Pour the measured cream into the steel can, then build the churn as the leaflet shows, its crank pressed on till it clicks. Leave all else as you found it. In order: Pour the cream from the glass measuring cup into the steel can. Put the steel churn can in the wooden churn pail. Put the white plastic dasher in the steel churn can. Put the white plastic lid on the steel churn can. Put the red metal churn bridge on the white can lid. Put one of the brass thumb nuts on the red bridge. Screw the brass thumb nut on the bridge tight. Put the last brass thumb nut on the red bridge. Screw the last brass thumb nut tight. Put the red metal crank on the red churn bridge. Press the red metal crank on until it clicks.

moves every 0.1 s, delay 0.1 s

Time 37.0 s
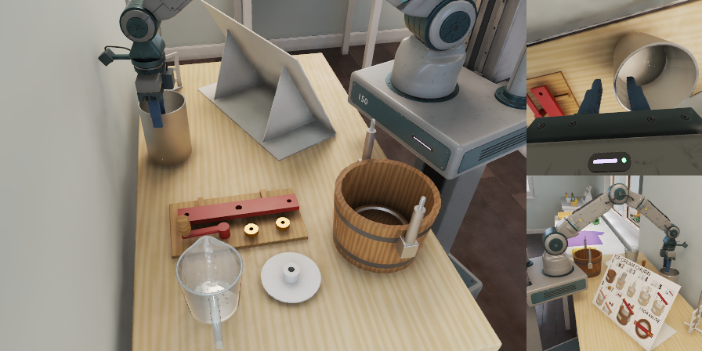C541 R440648463500600500496500600036e514540466

R500511500
R500506500
hold
hold
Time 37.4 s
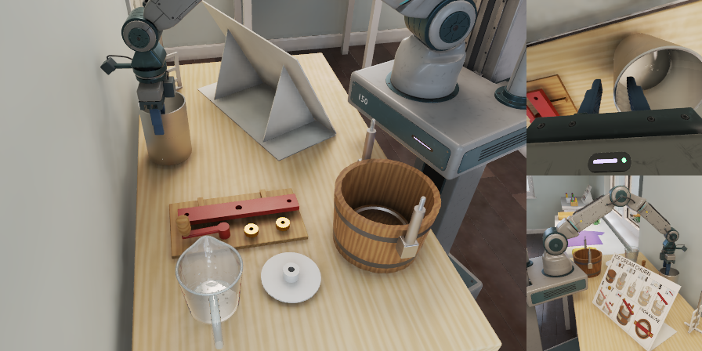C541 R440651463500600500496500600036e513542466

R501499500500500500464
hold
R500500500
hold
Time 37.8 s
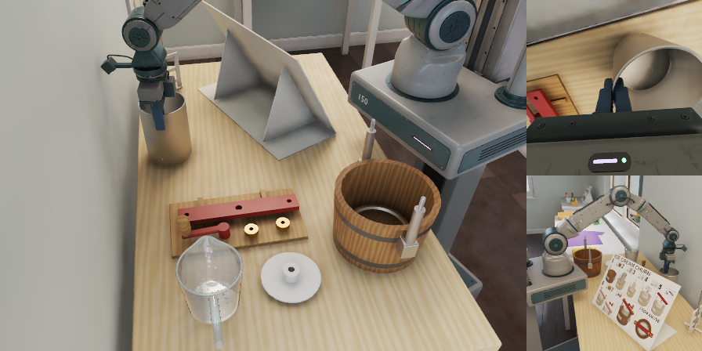C541 R440650464500600500496500600004e513542466

hold
hold
R500491499
R500483499500499500500
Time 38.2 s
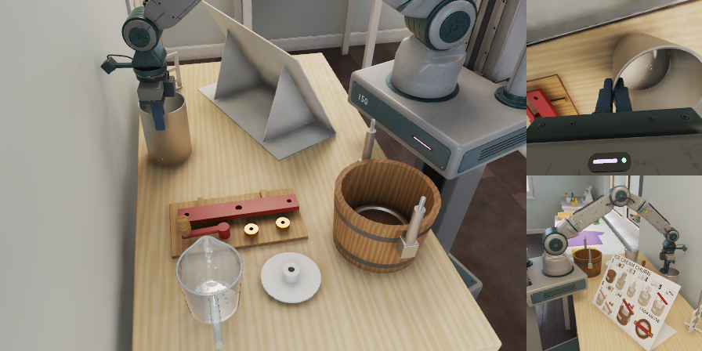C541 R440650463501600499496501600004e513541466

R502478499501496501500
R507478495502493501500
R518477483501490500500
R529476472501488500500
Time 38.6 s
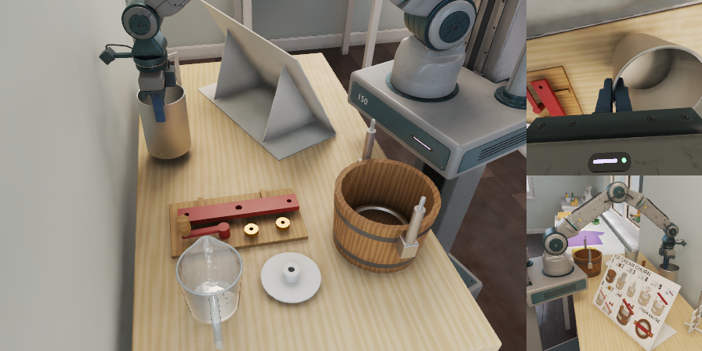C541 R442643461500600499489501599004e516537466

R537476467501488500500
R540477465501490500500
R541479466501492500500
R542481467501492500500
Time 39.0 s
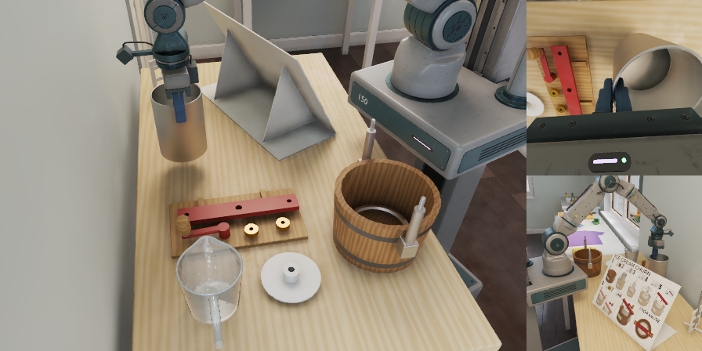C541 R460633445500600499472501596004e530523460

R543481468501492500500e533478487
R544482469501492500500
R545482470501490501500
R546482472501489501500
